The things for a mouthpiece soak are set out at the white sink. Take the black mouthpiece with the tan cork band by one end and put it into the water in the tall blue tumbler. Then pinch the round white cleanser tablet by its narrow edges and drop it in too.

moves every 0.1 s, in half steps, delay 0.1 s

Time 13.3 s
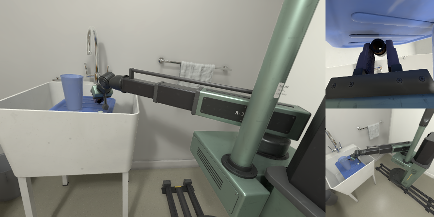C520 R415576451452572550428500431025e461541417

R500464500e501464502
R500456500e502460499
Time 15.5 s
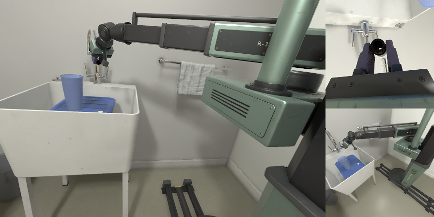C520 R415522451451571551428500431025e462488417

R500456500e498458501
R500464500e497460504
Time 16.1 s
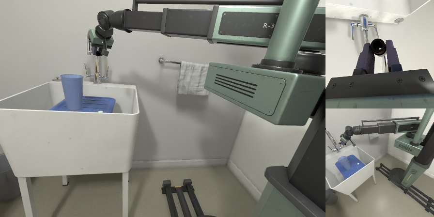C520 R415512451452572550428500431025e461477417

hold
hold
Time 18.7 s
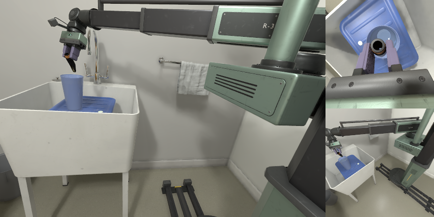C520 R395522425493592461402500519025e422477435

R500522500e500522500
R500538500e499536498
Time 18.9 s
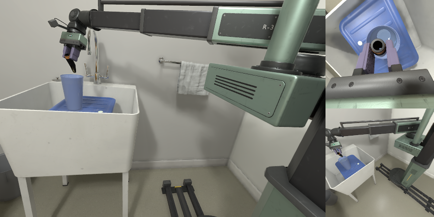C520 R395523425493592461402500519025e422478435

R500550500e500544496
R500558500e499544494
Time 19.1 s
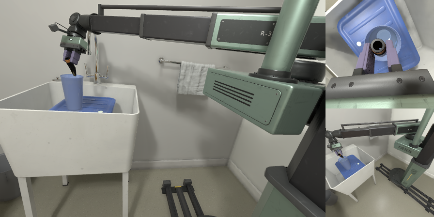C520 R395528425493592461402500519025e422482435

R500556500e500544496
R500554500e499542498
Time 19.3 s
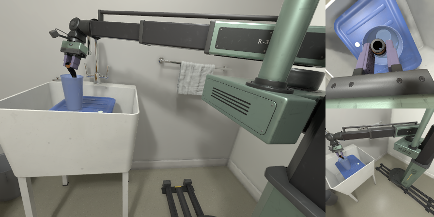C520 R395533425493592462402500519025e422487434

R500552500e500542500
R500554500e500542500
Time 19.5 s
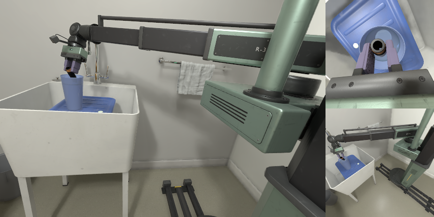C520 R395538425493592462402500519025e422492434

R500548500e501542502
R500536500e500540504
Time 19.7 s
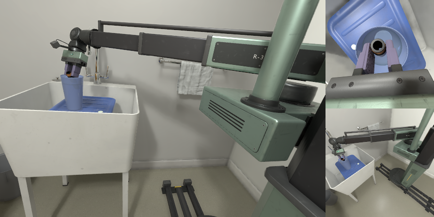C520 R395543425493592462402500519025e422497434

R500518500e500520504
hold
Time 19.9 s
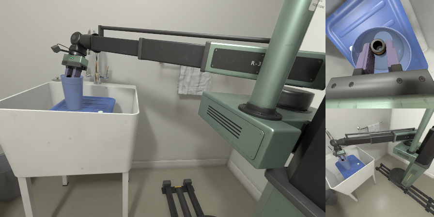C520 R395547425493592461402500519025e422502434

R500498500
hold
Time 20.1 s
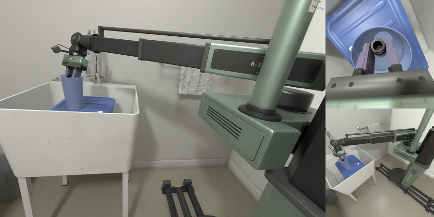C520 R395547425493592461402500519025e422502435

hold
R500500500500500500510
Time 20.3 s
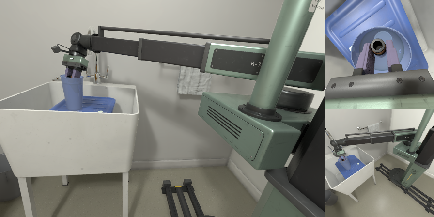C520 R395547425493592461402500519025e422502435

hold
hold
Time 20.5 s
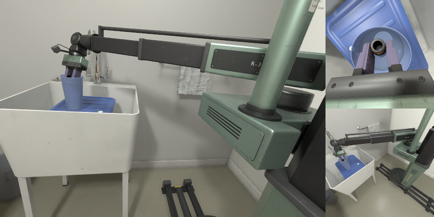C520 R395547425493592461402500519025e422502435

hold
hold
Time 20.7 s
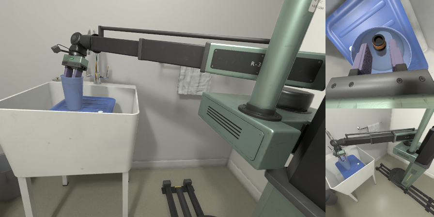C520 R395547425493592461402500519035e422502435

hold
hold
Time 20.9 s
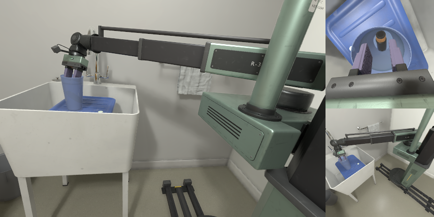C520 R395547425493592461402500519035e422502435

hold
R500492500e500492500
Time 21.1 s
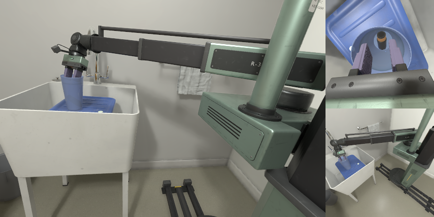C520 R395547425493592461402500519035e422502435

R500478500e500478500
R500462500e501464502
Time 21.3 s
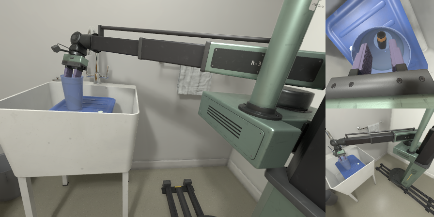C520 R395545425493592461402500519035e422501435

R500452500e501458502
R500452500e501456502
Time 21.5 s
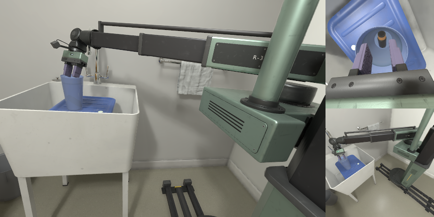C520 R395541425493592461402500519035e422497435

R500462500e502462499
R500478500e502478499
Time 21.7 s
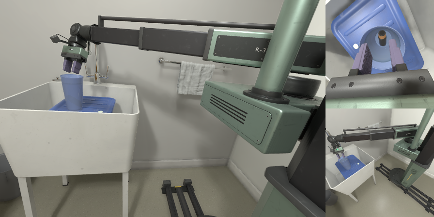C520 R395536425493592461402500519035e422492435

hold
hold
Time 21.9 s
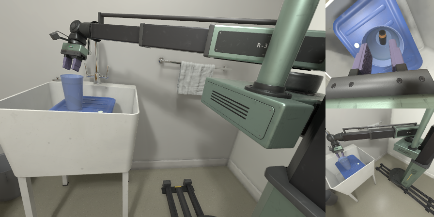C520 R395534425493592461402500519035e422489435

hold
hold
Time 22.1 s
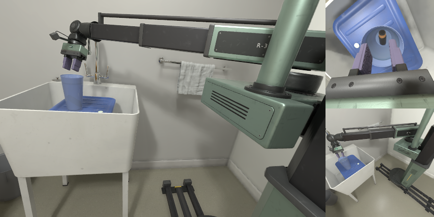C520 R395534425493592461402500519035e422489435

R518504500505514493505
R538508500510530486500
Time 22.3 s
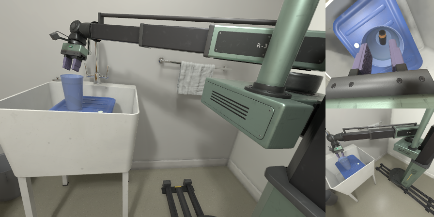C520 R395534425493592461402501520035e422490435

R559510501517548480500
R573512502522562477500
